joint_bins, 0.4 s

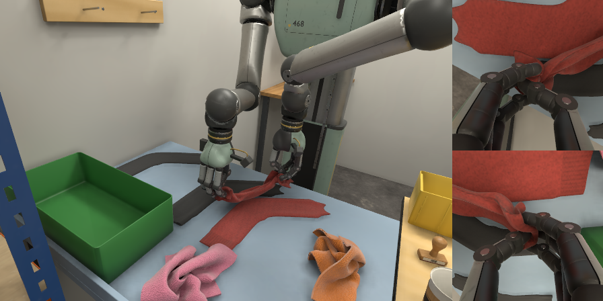R joints 16 -7 -16 89 -11 -106 27, 531 -69 87, 1 0 -100, 100 0 1, 0, tips 0 -4 142, 23 1 143, 0 14 148, -23 1 144. L joints 84 13 -119 115 -64 -19 -46, 340 41 86, 1 0 -100, 55 -83 1, 0, tips 0 -4 139, 23 8 140, 0 -16 149, -23 8 140. Torso joints 858. Base. Camera 1044 272 506, -76 -47 -44, -55 83 5

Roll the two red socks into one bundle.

134 127 122 109 130 142 133 0 128 128 128 128 128 128 128 128 128 128 128 128 125 134 118 121 140 125 115 0 128 128 128 128 128 128 128 128 128 128 128 128 128 128 128 128
